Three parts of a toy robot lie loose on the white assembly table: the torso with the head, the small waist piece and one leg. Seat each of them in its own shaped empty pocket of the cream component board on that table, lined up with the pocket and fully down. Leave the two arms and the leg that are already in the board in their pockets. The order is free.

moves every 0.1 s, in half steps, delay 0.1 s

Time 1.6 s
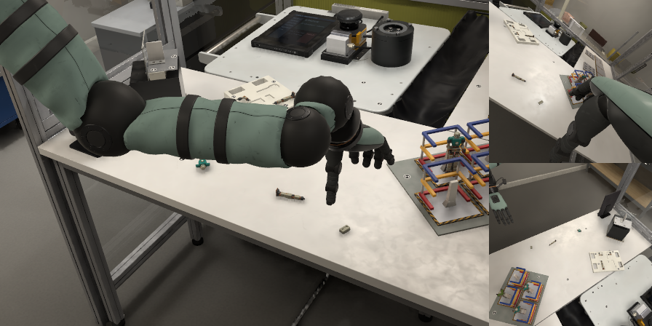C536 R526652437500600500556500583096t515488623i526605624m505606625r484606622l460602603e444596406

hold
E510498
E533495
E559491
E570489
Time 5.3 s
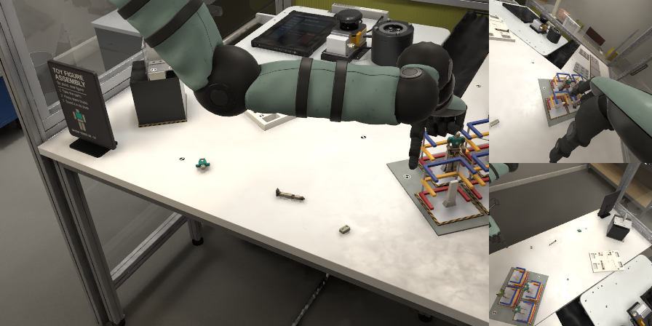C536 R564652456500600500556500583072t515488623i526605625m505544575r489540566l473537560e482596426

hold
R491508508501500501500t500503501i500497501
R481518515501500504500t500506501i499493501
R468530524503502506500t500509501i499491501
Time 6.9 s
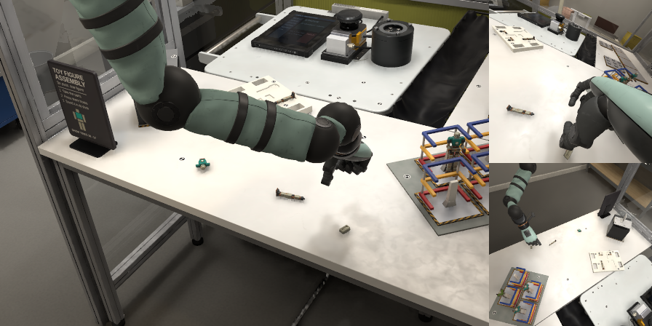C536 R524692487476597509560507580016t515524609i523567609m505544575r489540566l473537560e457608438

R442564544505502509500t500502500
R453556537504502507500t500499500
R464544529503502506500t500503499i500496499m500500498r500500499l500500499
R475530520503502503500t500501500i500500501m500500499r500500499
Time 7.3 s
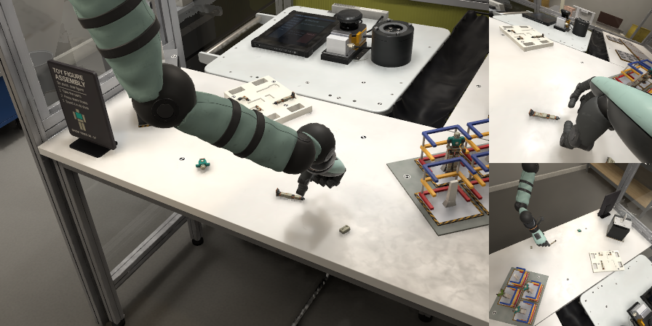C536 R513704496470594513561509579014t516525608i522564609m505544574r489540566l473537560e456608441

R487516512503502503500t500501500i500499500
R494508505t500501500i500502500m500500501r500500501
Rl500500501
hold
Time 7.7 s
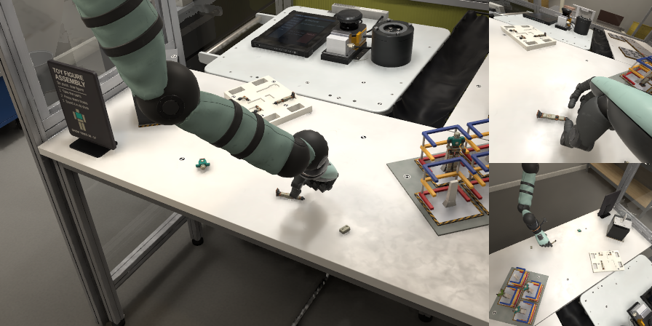C536 R511707498469594514561509578012t516527608i522565609m505544574r489540566l473537559e457608442

hold
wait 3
R491504505
R481508512
R472514517
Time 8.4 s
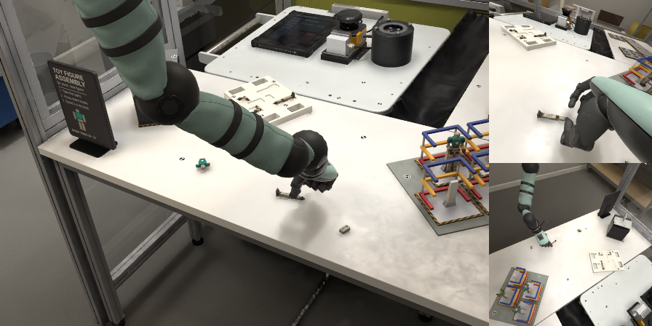C536 R510707498469594514561509578012t516527608i523565609m505544574r489540567l473537560e456608442

R472516520
R475518517
R482518510t500502500i500499500
R493520504i500498500m500500499r500500499l500500499
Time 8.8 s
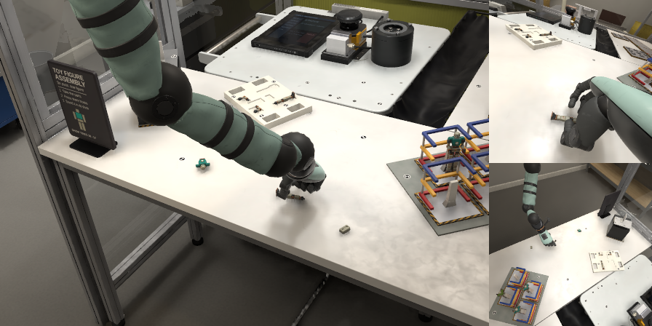C536 R504711502469594514561509579012t516527608i523565609m505544574r489540567l473537560e454608443

R499520501t500501500i500499500m500499500
R501516501t500504500i500497500m500499500
R500510500i500496500m500500501
R500506500i500496500m500501500
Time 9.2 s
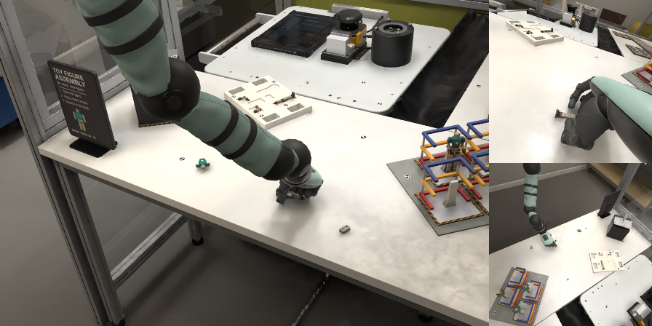C536 R503715502469594514561509578007t516531608i522562609m505543574r489540566l473537559e458607445

R500502500t500503500i500496500l500500501
Ri500496500
Rt500503500i500496500
Rt500503500i500496500
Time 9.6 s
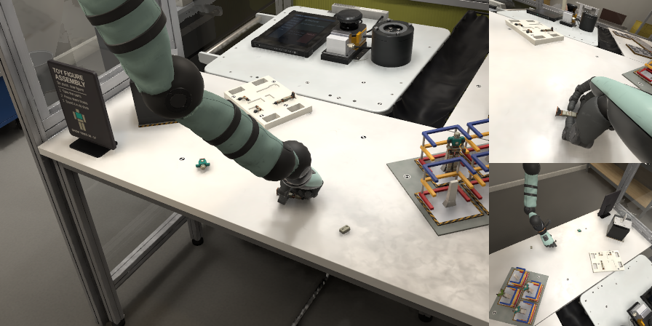C536 R503715502469594514561509578002t516534608i522557609m505544574r489540566l473537560e459607445

Rt500499500i500499500
Rt500502498i500498498m500500499l500500499
Rt501504497i500496497m500500497r500500497l500500497
Rt501506497i500495497
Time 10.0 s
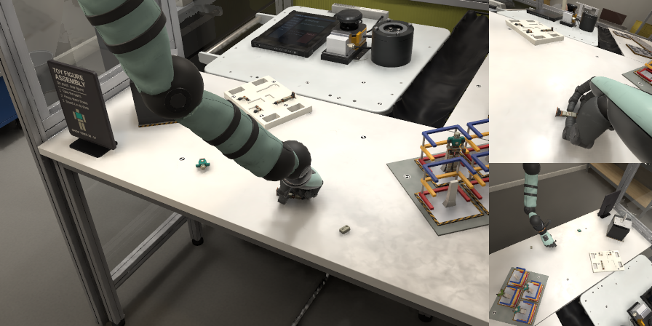C536 R503715502469594514561509578000t515534608i522555609m505544574r489540565l473537559e459607445

R500496500m500500497r500500497l500500497
R500492500t501506498i500494497m500500497r500500497l500500498
R500486500m500500497l500500498
R500482500m500500497r500500497l500500498
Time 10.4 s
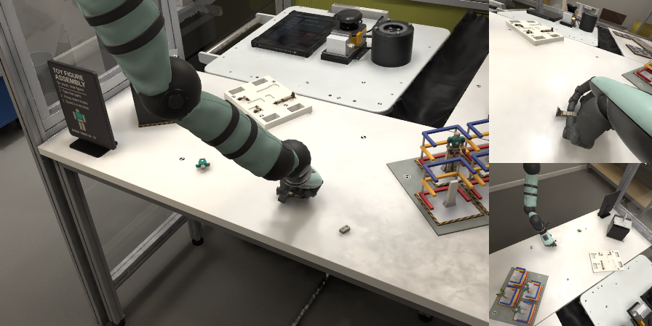C536 R503714502469594514561509578000t516535608i522555609m505544569r489540561l473537556e456608444

R499482499500502500500m500500497r500501497l500500498
R500482500500506500500
R500486500500514500500m500500497r500501498l500501498
R501492501500522500500
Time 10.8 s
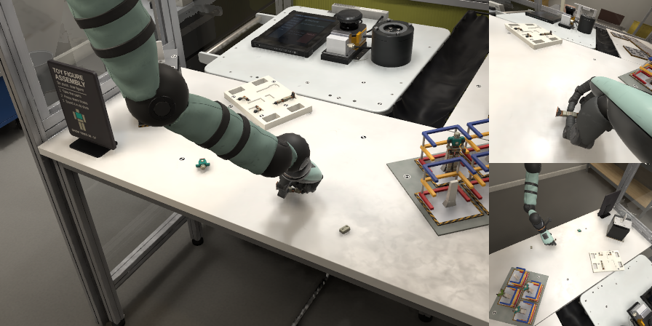C536 R504710502469594515564509576000t516535608i522555609m505544566r488541558l473537554e450609442

R500498500500530500500
R501498499500534500500m500501498r500501499l500501499
R500494500500536500500
R501490501500536500500
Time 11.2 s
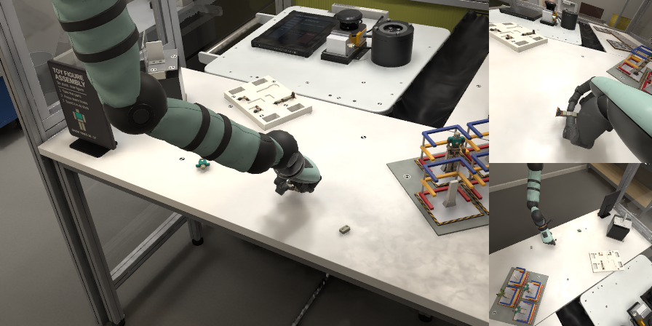C536 R504709502473594522580509559000t516535608i522555609m505545563r488542556l473539552e440611440

R500488500501534499500
R501488499500534497500r500501499l500501499
R500488500499536499500
R500488503500536500500
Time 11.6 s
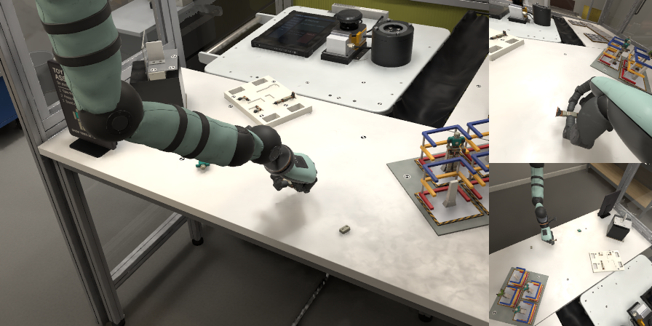C536 R504706503480594528593509535000t516535608i522555609m505545563r488543556l472540551e432611437

R501490501500536500500
R500490500500536500500
R500490500500534500500
R500492500499534499500
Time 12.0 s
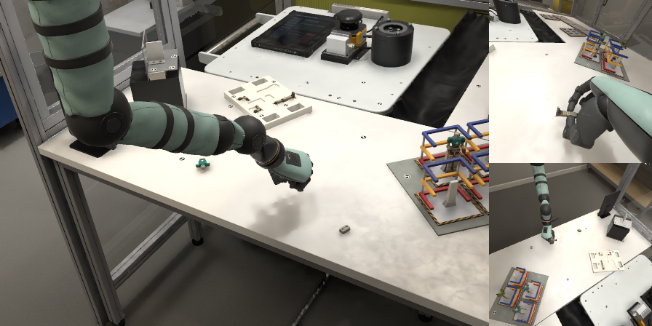C536 R505704503489594533599509508000t516535608i522555609m505545563r488543555l472540551e430611435

R500492503499536499500
R500492503500536500500
R501492501500534500500
R501492501499534501500
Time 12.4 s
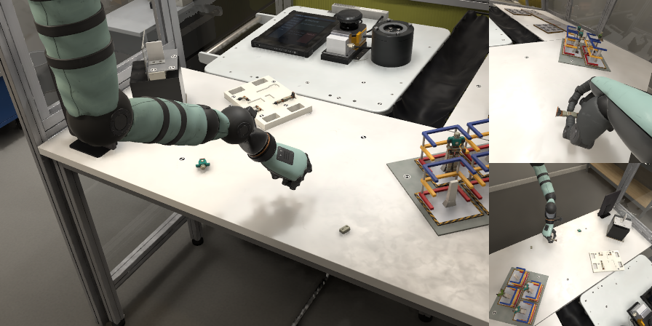C536 R505702503498594535598509481000t516535608i522555609m505545563r488543555l472540551e432611437

R500492503499536501500
R500492503500536500500
R500494503500534500500
R501494501497534500500
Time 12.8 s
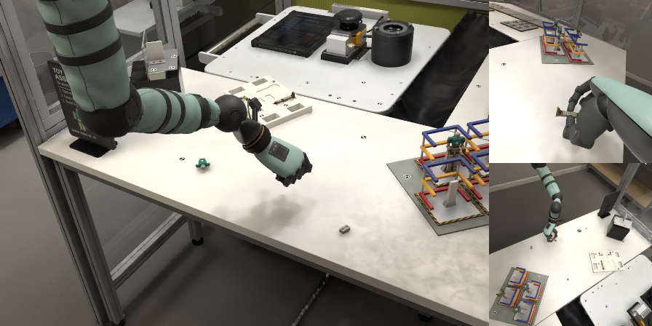C536 R506700504507594534589509455000t516535608i522555609m505545563r488543555l472540551e435611443

R501494504497536500500
R501494504500536500500
R501496501500536500500
R501496501499534501500
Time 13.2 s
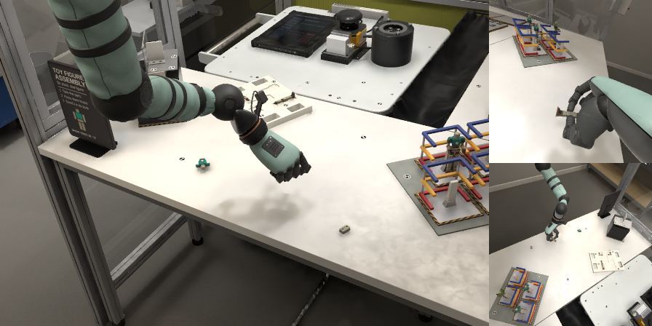C536 R506699504517594531573509433000t516535608i522555609m505545563r488543555l472540551e438609455

R501494504499530501500
R500496503499526501500
R499498501500518500500
R501498501500512500500
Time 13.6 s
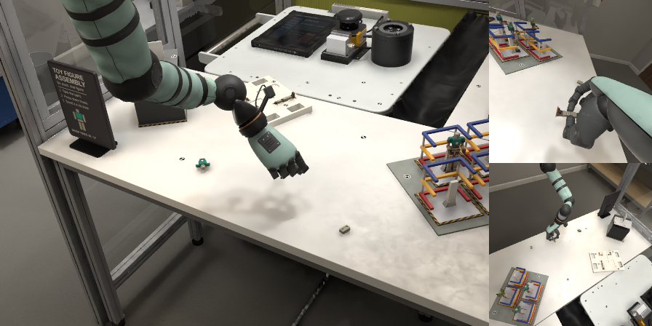C536 R507698504523594526557509418000t516535608i522555609m505545563r488543555l472540551e441607464

hold
hold
hold
R500500500
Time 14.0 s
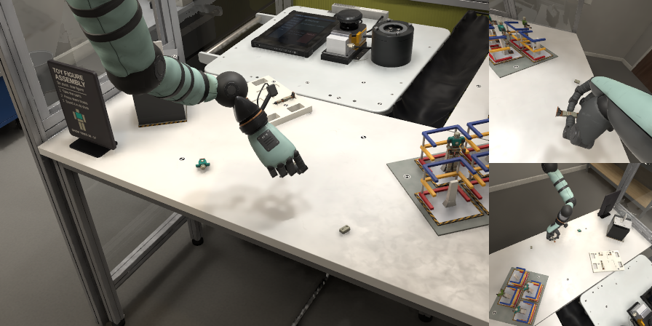C536 R507697504524594525554509416000t516535608i522555609m505545563r488543555l472540551e441606465

R500502500
R500510500e500510503
R500526500e500526503
R499540499e500536503
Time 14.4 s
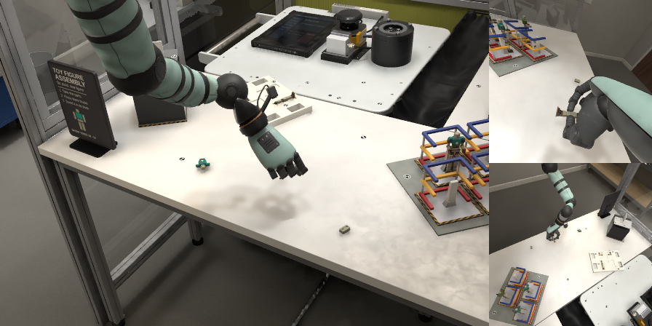C536 R507702504524594525554509416000t516535608i522555609m505545563r488543555l472540551e441609465

R500544500e501538504
R501540501500500500500e500538503
R500528500e499540499
R500512500e497522497
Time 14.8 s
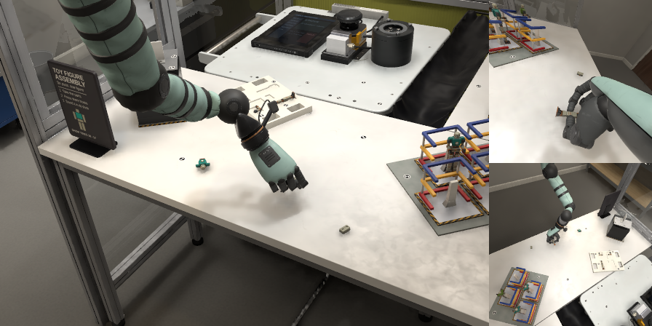C536 R507709504524594525554509416000t516535608i522555609m505545563r488543555l472540551e441617465

hold
hold
hold
hold
hold
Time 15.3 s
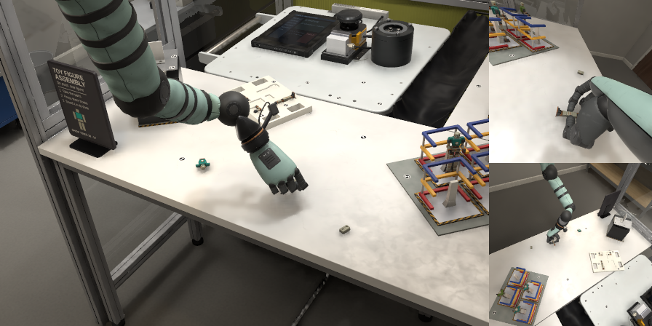C536 R507709504524594525554509416000t516535608i522555609m505545563r488543555l472540551e441618465

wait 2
R500504503
R500510503
R501516504
R503520503
R501518501
